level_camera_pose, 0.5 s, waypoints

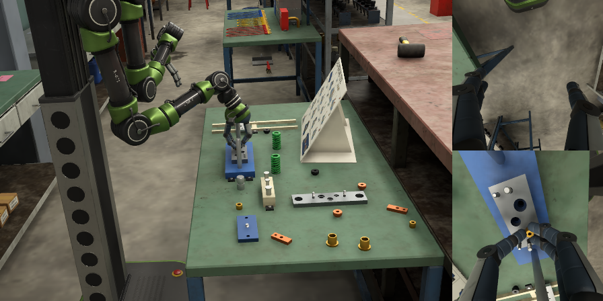R -8 758 1717, -5 100 1, -97 -5 22, 2, tips 0 -10 145, 12 9 146, -12 9 147. L -325 675 2263, -1 100 5, -94 -2 33, 126, tips 0 75 145, 12 -74 147, -12 -74 147. Base. Camera 822, -3 41 91, 100 6 0
R498690679495600501403495522002t500500500i500500500m500500500 L419669816499600505406498533126t500500500i500500500m500500500 B500500500

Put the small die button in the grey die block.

R498691679494600501403494522000t500506497i500495498m500493497
